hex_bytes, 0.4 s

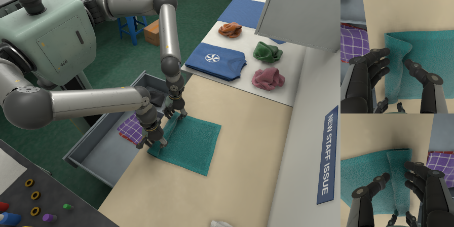R -95 756 380, 6 100 -1, -87 5 49, 29, tips 0 -24 145, 23 23 147, 0 23 147, -23 23 147. L -7 757 534, -2 100 -1, 88 1 -48, 30, tips 0 25 145, 23 -23 146, 0 -23 147, -23 -23 147. Base. Camera 1592, -4 81 59, 100 4 0

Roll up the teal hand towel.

7F68597D78778007FFB4B8007CA8008008388008008378008008388007F579F7DE7757FF807B3A80082F8008007C68008007C88008007D1800800800800
